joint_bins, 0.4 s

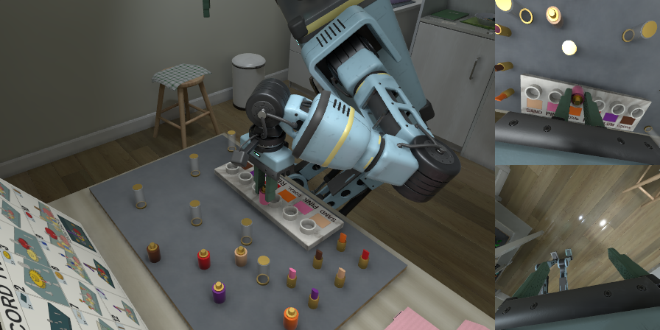R joints 8 125 39 110 123 -88 38, 438 -345 245, 0 0 -100, 0 -100 0, 110. L joints -11 69 59 127 87 -110 55, 306 499 88, 0 -1 -100, 57 -82 1, 22. Torso joints 338. Base. Camera 384 1123 614, -5 -81 -59, -100 6 0

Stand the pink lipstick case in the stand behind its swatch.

128 128 128 127 128 128 128 255 91 99 167 144 127 127 110 0 127 128 128 128
